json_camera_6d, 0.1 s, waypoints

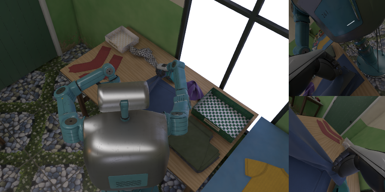R 111 -148 1834, -9 52 85, -72 -62 30, 0, tips 16 43 122, 20 57 125, 5 58 124. L -140 30 1577, -3 57 82, -75 -56 36, 0, tips 17 -44 123, 22 -58 125, 4 -52 123. Base. Camera 1538, 3 -58 -82
{"right": {"position": [0.111, -0.148, 1.834], "rotation": [-0.686, 0.587, -0.430, -0.722, -0.622, 0.303], "gripper": 0.000, "thumb": [0.016, 0.043, 0.122], "index": [0.020, 0.057, 0.125], "middle": [0.005, 0.058, 0.124]}, "left": {"position": [-0.140, 0.030, 1.577], "rotation": [-0.663, 0.603, -0.443, -0.748, -0.556, 0.361], "gripper": 0.000, "thumb": [0.017, -0.044, 0.123], "index": [0.022, -0.058, 0.125], "middle": [0.004, -0.052, 0.123]}, "base": [0.000, 0.000, 0.000]}

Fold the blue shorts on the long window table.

{"right": {"position": [0.108, -0.148, 1.832], "rotation": [-0.686, 0.588, -0.429, -0.722, -0.622, 0.303], "gripper": 0.000, "thumb": [0.021, 0.074, 0.105], "index": [0.020, 0.033, 0.113], "middle": [0.005, 0.047, 0.119]}, "left": {"position": [-0.148, 0.017, 1.567], "rotation": [-0.663, 0.604, -0.444, -0.748, -0.556, 0.361], "gripper": 0.000, "thumb": [0.021, -0.075, 0.104], "index": [0.019, -0.031, 0.112], "middle": [0.005, -0.045, 0.119]}, "base": [0.000, -0.001, 0.000]}
